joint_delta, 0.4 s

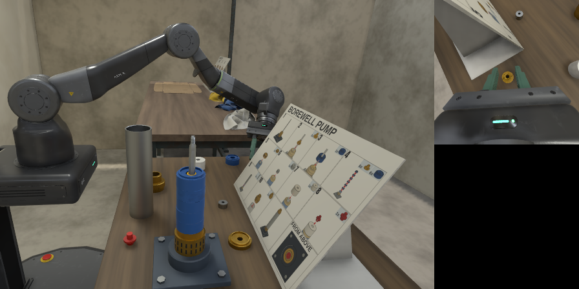R joints -12 73 43 -30 92 -44, 706 -37 793, -30 -57 -77, -89 46 0, 36. Torso joints 387. Base. Camera 406 -839 1129, 18 92 -33, 98 -17 6

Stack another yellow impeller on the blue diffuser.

R499534494498474511500
